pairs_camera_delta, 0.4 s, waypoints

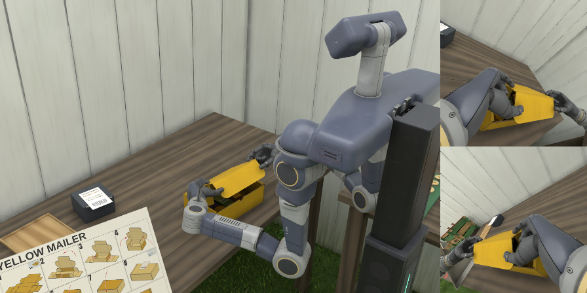R 129 59 1779, -71 55 -45, -68 -36 64, 32, tips 15 14 124, 16 79 125, 6 44 74, -10 40 66, -22 39 59. L -23 133 1648, 65 -14 74, 74 33 -59, 32, tips 15 -14 125, 15 -79 125, 6 -44 75, -10 -40 66, -21 -39 59. Base. Camera 1904, 0 -87 -50

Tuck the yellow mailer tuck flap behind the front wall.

R: position x=-1 y=+14 z=-3 rotation rx=+22.0 ry=+6.3 rz=+18.4 grip=+1 thumb thumb_x=+0 thumb_y=+0 thumb_z=+0 index index_x=+0 index_y=+0 index_z=+0 middle middle_x=+0 middle_y=+0 middle_z=+0 ring ring_x=+0 ring_y=+0 ring_z=+0 little little_x=+0 little_y=+0 little_z=+0 | L: position x=+10 y=+9 z=+7 rotation rx=+12.9 ry=-23.3 rz=+11.9 grip=-1 thumb thumb_x=-1 thumb_y=-1 thumb_z=+0 index index_x=+1 index_y=+1 index_z=+1 middle middle_x=+0 middle_y=+0 middle_z=+0 ring ring_x=-1 ring_y=+0 ring_z=+0 little little_x=+0 little_y=+0 little_z=+0 | base forward=+0 left=+0 turn_left=+0.0
